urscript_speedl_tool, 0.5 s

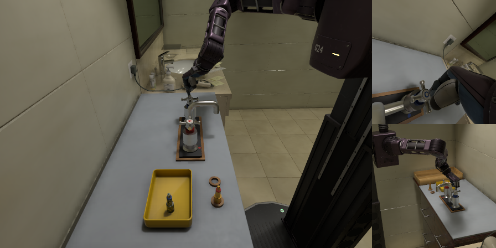R 6 338 755, 0 100 0, -68 0 73, 0, tips 24 43 72, 14 45 106, 5 37 68, -9 34 63, -22 33 60. Base. Camera 1321, -2 54 84, 100 3 0

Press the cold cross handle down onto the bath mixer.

speedl(in_tool([0.001, 0.000, 0.011, 0.00, 0.00, 0.00]), a=5)
rq_move(255)
set_thumb([0.000, 0.000, -0.003])
set_index([-0.001, -0.004, -0.001])
set_middle([0.000, 0.000, -0.004])
set_ring([0.000, 0.000, -0.003])
set_little([0.000, -0.001, -0.005])
set_base([0.000, 0.000, 0.000])
